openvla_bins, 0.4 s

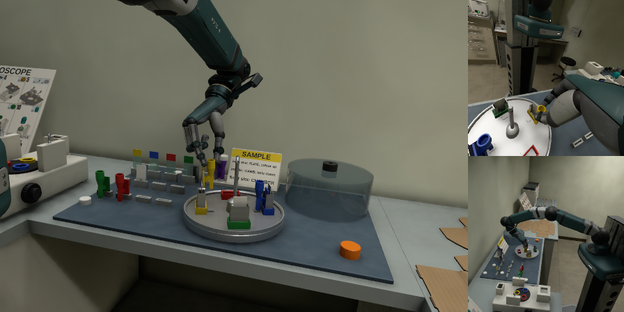R -50 6 686, 19 97 -12, -84 9 -53, 5, tips 16 31 125, 16 59 126, 6 44 72. Base. Camera 313, 7 -96 -26

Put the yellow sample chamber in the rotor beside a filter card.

133 125 109 130 130 132 0 128 128 128 128 128 128 128 128 126 128 128 128
